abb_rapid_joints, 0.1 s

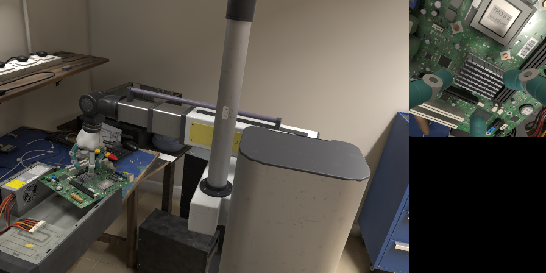R joints -83 86 91 1 -83 -75, 125 644 169, -1 12 -99, -92 38 6, 57, tips 0 -37 147, 31 18 147, -32 18 147. Torso joints 693. Camera -785 93 784, 90 15 -41, 21 -97 10
MoveAbsJ [-82.8,86.5,91.2,1.4,-83.0,-74.7], vmax, fine, tool0;
g_MoveTo 57.0;
Set_thumb [0.0,-36.6,146.8];
Set_index [31.5,18.3,147.0];
Set_middle [-31.5,18.3,147.0];
Set_torso [693.2];

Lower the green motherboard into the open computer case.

g_MoveTo 56.7;
Set_thumb [0.0,-36.4,147.1];
Set_index [31.1,18.7,147.1];
Set_middle [-31.2,18.7,147.1];
Set_torso [684.5];
